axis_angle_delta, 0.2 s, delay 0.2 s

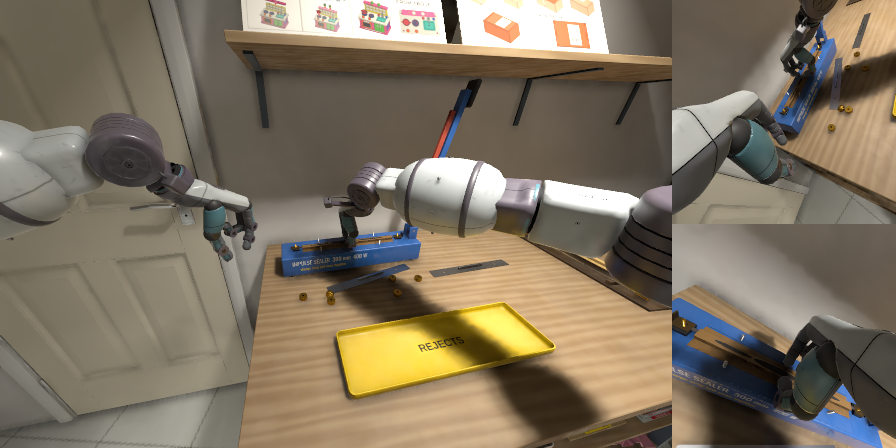R 884 135 78, 2 1 -100, 92 38 2, 8, tips 24 38 133, 26 79 135, 9 54 92. L 627 341 180, 0 -1 -100, -96 27 0, 14, tips 21 -34 153, 23 -83 154, 8 -54 93. Base. Head 14 26. Camera 266 22 447, 87 22 -44, 24 -97 0

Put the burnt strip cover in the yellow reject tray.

right position: 0.0 0.0 -0.1; gripper: 0.3; thumb: 0.0 0.4 0.0; index: 0.0 -0.5 0.0; middle: 0.0 0.0 0.0
left position: 0.0 0.0 0.0; thumb: 0.0 0.0 0.0; index: 0.0 0.0 0.0; middle: 0.0 0.0 0.0
base: 0.0 0.0 0.0
